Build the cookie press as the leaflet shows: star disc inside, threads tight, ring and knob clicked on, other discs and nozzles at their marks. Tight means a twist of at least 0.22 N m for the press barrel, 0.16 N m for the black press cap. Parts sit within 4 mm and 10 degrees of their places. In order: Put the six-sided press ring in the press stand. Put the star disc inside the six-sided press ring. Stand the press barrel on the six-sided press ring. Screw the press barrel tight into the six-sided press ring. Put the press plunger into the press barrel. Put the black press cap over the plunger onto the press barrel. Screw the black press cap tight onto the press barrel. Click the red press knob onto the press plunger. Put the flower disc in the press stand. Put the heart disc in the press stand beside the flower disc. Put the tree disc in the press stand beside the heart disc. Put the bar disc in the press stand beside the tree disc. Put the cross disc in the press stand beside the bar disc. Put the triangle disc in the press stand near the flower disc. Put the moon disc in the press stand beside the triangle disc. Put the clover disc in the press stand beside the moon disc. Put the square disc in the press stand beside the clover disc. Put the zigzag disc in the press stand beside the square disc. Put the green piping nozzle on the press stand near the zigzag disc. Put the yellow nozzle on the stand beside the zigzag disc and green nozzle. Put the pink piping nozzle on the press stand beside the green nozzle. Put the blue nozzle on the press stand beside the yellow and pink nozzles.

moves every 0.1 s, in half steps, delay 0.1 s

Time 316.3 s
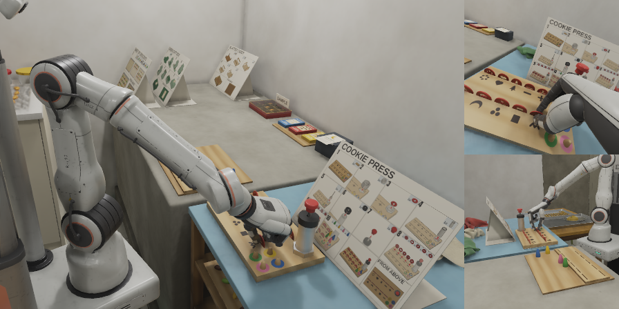C526 R530663458498596528594492532002t521549677i523582678m509563592r485560582l469558574e414555445

R498480501m500500506r500499506l501499505
R495468498m499501505r500500505l501500504
R486460498m499500503r500500503l501500502
R460462494m500500503r500500503l500500502
R435474492m500500503r500500503l500500502
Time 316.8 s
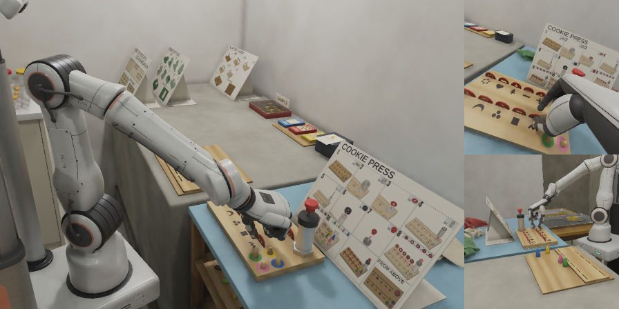C526 R528656458499596528594492532006t522547677i522586678m509562602r486558591l469556581e405556448

R435486492m500500503r500499502l500500502
R451496494r500499502
R476502496l501499501
R493502499l501499501
hold
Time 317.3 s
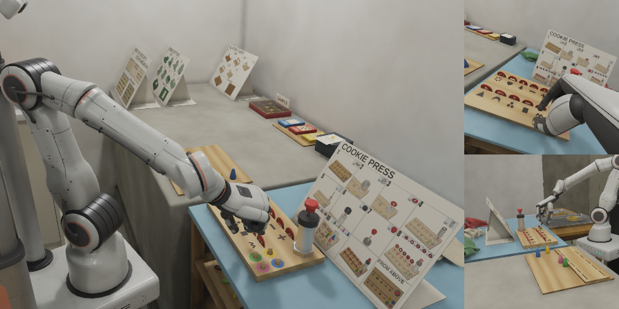C526 R515653456500596528595491531006t522546677i522586678m509562605r486557594l469556584e394559452

hold
Ri499501500
Rt499494501i499510502m500500506
Rt499475504i501526504m499503528
Rt500456502i505542503m497532559
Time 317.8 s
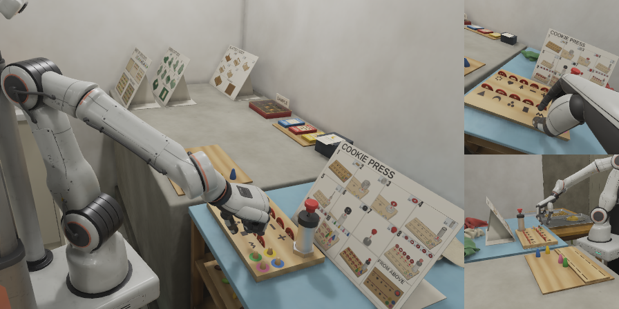C526 R515653456499596528594492532013t521543678i522592680m509562610r486557594l470555584e395559452

Rt501451498i510547498m496574563
Rt501462494i508534494m501572539
Ri507518496m503552511
Rt500492498m503523500
hold
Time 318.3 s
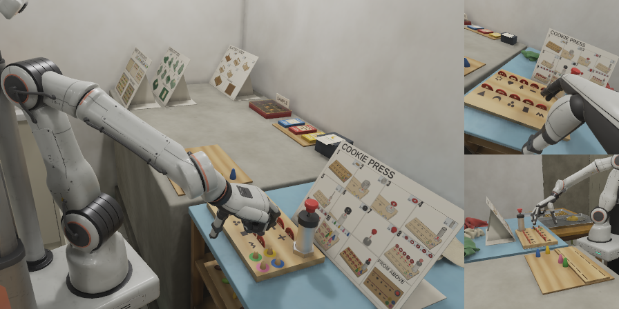C526 R515653456498596528594492532136t522485675i533646678m508643679r486557594l470555584e395559452

hold
hold
hold
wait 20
R500488504500498500500t500510501i500491501m500494499
R500478511500496500500t500516501i500485501m500489499
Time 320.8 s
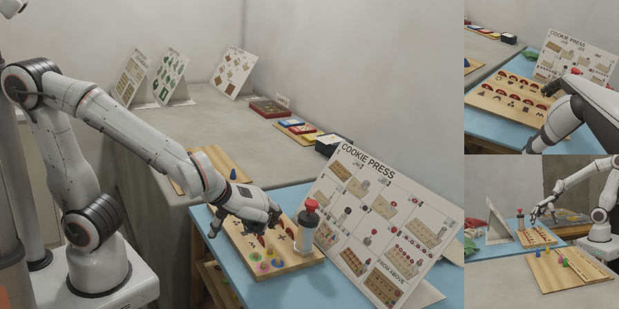C526 R515652456498596528594492532136t522487676i534646677m508648678r486557594l470555584e394559452

R507480530497492499500t500515501i500486501m500488500
R510488550495486498500t499512500i500488500m501487501
R513494567495482498500t499513500i500488500m501487500
R514496575496480495500t500513500i500489500m500488500
R513500577496480495500t500513500i500489500m500488500
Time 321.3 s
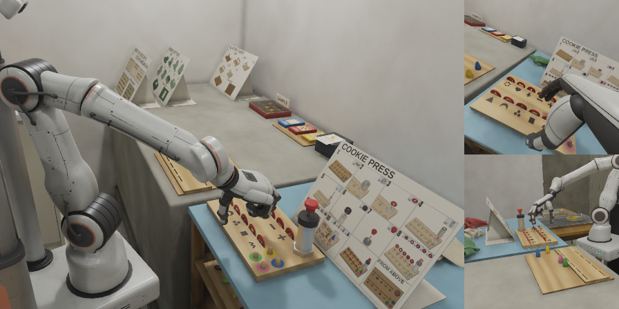C526 R518649470496597523589493545093t521511677i534623678m509626678r486557594l470555584e396558446

R514498579496478495500t500511500i500488500m500488500
R514498579496478495500t500510500i500488500m500488500
R514498579496480495500t500509500i500488500m500488500
R512500580496480495500t500509500i500488500m500488500
R510500579498480495500t500509500i500487500m500488500
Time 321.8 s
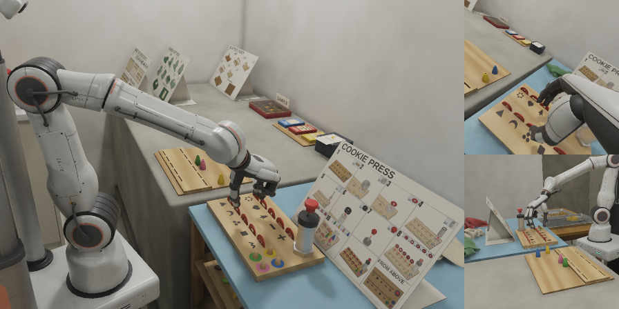C526 R522649492495599516578494563057t521527677i534604678m509607678r486557594l470555584e406556441

R507498578498478495500t500509500i500487500m500488500
R503498580498478495500t500509500i500489500m500488500
R499498580498478496500t500510500m500489500
R494498579498478496500t500510500m500495500
R489498577498478495500t500504500m500497500
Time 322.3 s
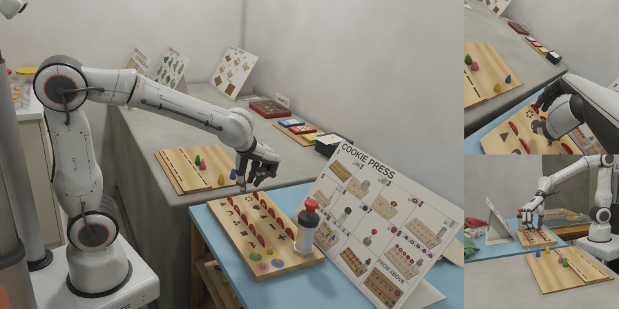C526 R522649513495599510562495578027t521541677i534589678m509590678r486557594l470555584e417555442

R483498578498478495500i500499500
R477500576498478495500t500503499i500497499m500496499r500500499l500500499
R474500573498476495500t500502500i500499500m500499500r501500500l501500500
R467498572498476495500t500504499i500499499m500498499r500500499
R463498569499478494500t500500501i500501500m500501500r500500501
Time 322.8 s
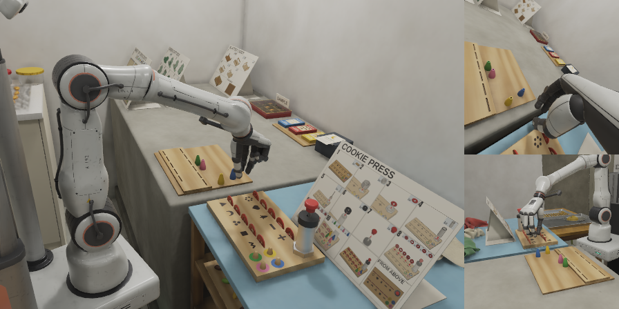C526 R516650534499600504544497590021t521545676i534587678m509587678r486557594l470555584e424555446

R458498567499480494500i500501500r499500500
R455498565499480494500
R450498560500478496500
R447498557500480496500
R447498557499480494500
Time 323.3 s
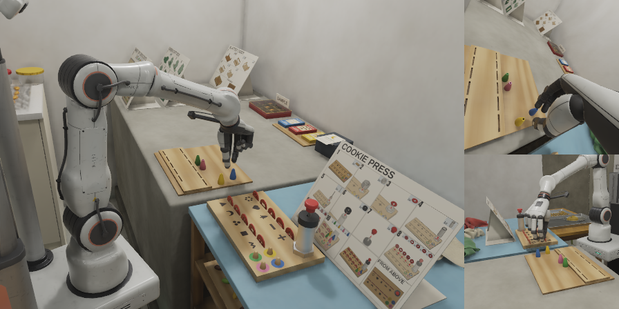C526 R504649551504600501525498597022t521545677i534588678m509588677r485557594l470555584e426555449

R444498556499480494500
R446498555498480496500
R444498556498480496500
R446498555500480496500
R446500555500480496500
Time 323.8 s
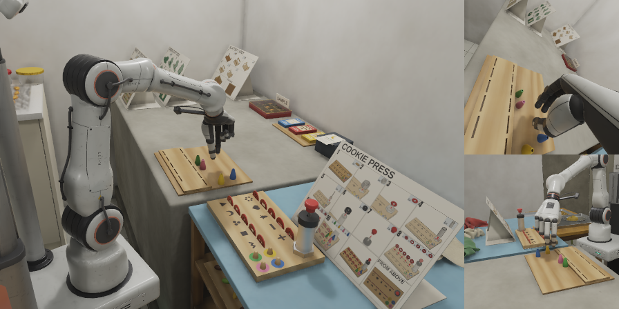C526 R489649567510600500506500600022t521545677i534588678m509588677r485557594l470555584e428556453

R448506554500482496500
R449514552500482496500
R457522541501486497500
R467528533501490497500
R481526517502494499500
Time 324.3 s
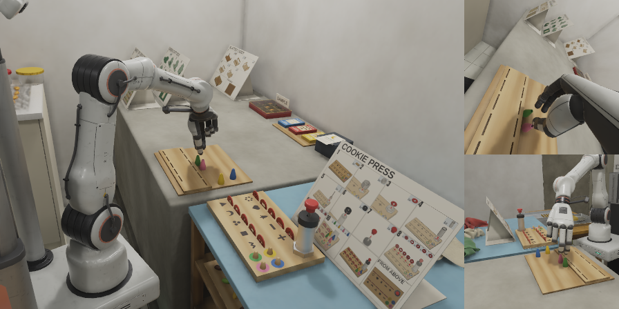C526 R477654580514599500491502600022t521545677i534588678m509588677r485557594l470555584e430557460

R492520506
R498512501
hold
hold
hold
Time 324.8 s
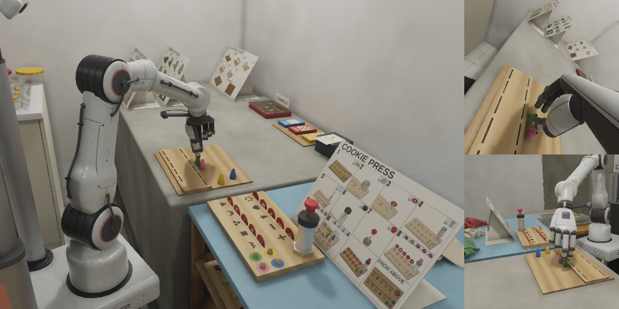C526 R475658582514599501490501600022t521545677i534588678m509588677r485557594l470555584e430557462

hold
R500498496
R501496493
hold
hold
hold
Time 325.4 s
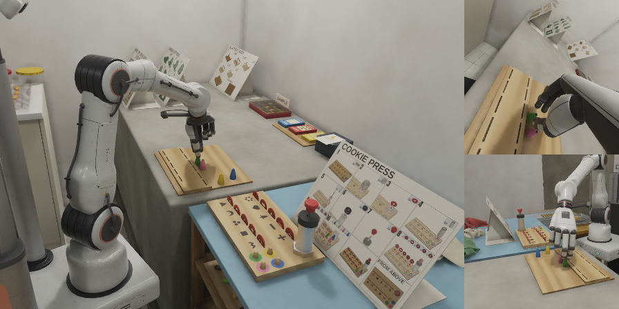C526 R476657581514599501490501600022t521545677i534588678m509588677r485557594l470555584e430557461

R501518497t500507499i500496500m500496500
R502536495499500498500
R502542495i500495500m500496500
R499532498t500504500i500495500m500496500
R499520498i500495500m500496500
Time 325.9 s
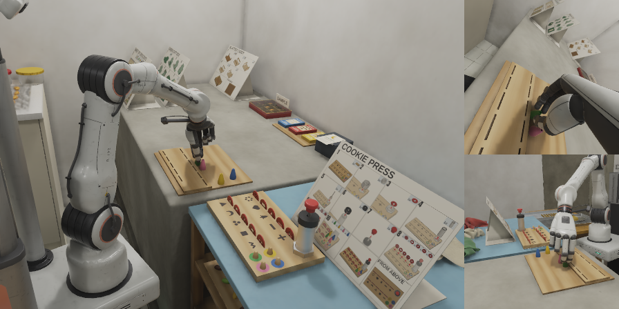C526 R476664580515599500490501600011t521551676i534583678m509584678r485557594l470555584e431558464

R501508497t501502499i499499499m500499499
R500506496t502513496i498496498m500496498r500501497l500501498
Rt503522492i498492497m499491496r501500496l501500496
Rt503524491i498489496m499489495r500500496l501501496
Rt503524491r500500496l501501496
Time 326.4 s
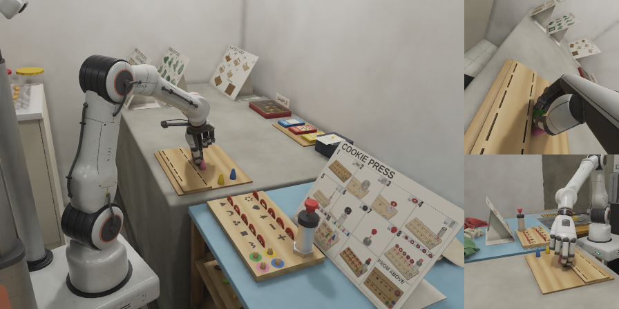C526 R476666581515599501490501600009t521552676i534582678m509583677r486557591l470556581e431558464

Ri498489496m500488495r500500496l501501496
Rr500501496l500501497
Rr500501496l500501497
R499500498m499488495r500501496l500501497
R499490498
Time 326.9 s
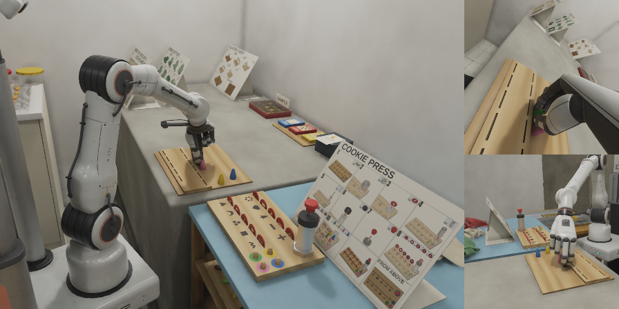C526 R476666581515599501490501600009t521552676i534581678m509583678r486558585l470558576e431558464

R499478498r500501496l500501497
R501466497
R501462497
R500476496t502522492r499502499
hold
